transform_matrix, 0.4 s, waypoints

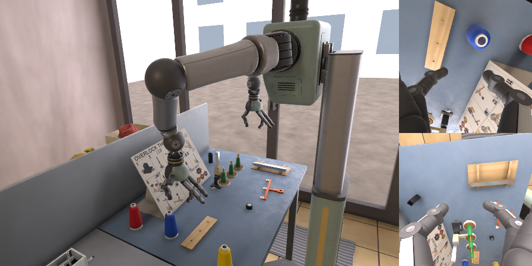R 323 -301 248, 0 0 -100, -100 0 0, 56, tips 0 -38 145, 23 102 129, 0 36 146, -23 103 129. L 375 358 141, 0 0 -100, 96 27 0, 57, tips 0 38 145, 23 -103 129, 0 -37 147, -23 -102 129. Base. Camera -169 1039 701, 51 -80 -33, -85 -52 -5
right matrix: -0.004 -1.000 -0.002 0.323 -1.000 0.004 0.000 -0.301 0.000 0.002 -1.000 0.248; gripper: 0.056; thumb: 0.000 -0.038 0.145; index: 0.023 0.102 0.129; middle: 0.000 0.036 0.146; ring: -0.023 0.103 0.129
left matrix: -0.266 0.964 -0.003 0.375 0.964 0.266 -0.002 0.358 -0.001 -0.003 -1.000 0.141; gripper: 0.057; thumb: 0.000 0.038 0.145; index: 0.023 -0.103 0.129; middle: 0.000 -0.037 0.147; ring: -0.023 -0.102 0.129
base: 0.000 0.000 0.000

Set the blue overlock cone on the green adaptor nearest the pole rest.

right matrix: -0.006 -1.000 0.000 0.323 -1.000 0.006 -0.001 -0.301 0.001 0.000 -1.000 0.247; gripper: 0.057; index: 0.023 0.103 0.129; middle: 0.000 0.037 0.147
left matrix: -0.269 0.963 0.012 0.384 0.963 0.269 0.000 0.413 -0.004 0.012 -1.000 0.133; gripper: 0.058; thumb: 0.000 0.039 0.145
base: -0.001 0.000 0.000
